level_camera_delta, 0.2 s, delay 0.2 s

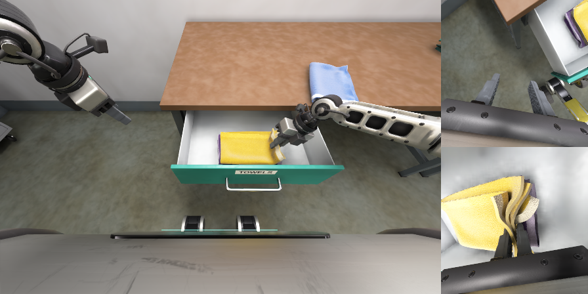R 209 474 303, -38 92 0, 92 38 0, 10. L -274 285 287, 7 97 25, 72 13 -68, 53. Base. Head 0 58. Camera 1178, 0 85 53, 100 0 0

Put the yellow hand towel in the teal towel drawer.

R502509500500500500496 L500500500 B500500500 E500500
